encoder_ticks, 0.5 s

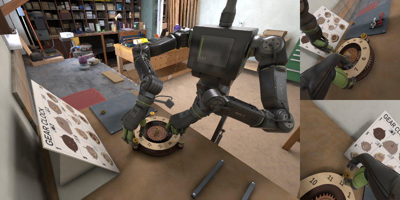R joints 79 16 -90 72 47 -67 69, 629 -43 927, -1 0 -100, 100 -5 -1, 32, tips 15 23 125, 24 71 125, 6 70 126, -10 40 66, -22 39 60. L joints 36 27 -45 107 46 -73 0, 466 48 895, 2 -2 -100, -62 78 -2, 26, tips 15 -26 124, 24 -66 125, 6 -68 125, -10 -43 56, -22 -42 51. Torso joints 461. Base. Camera 886 252 1362, -63 -55 -54, -67 74 2
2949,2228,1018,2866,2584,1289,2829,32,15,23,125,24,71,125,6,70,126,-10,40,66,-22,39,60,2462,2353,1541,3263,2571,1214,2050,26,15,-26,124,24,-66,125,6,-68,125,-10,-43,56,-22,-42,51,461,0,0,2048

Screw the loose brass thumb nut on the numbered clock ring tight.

2947,2292,1033,2802,2932,1526,2135,32,15,24,125,24,71,125,6,71,126,-10,41,65,-21,39,60,2461,2353,1541,3263,2569,1215,2052,11,21,-43,119,23,-60,123,5,-60,122,-10,-43,56,-22,-42,51,461,0,0,2048
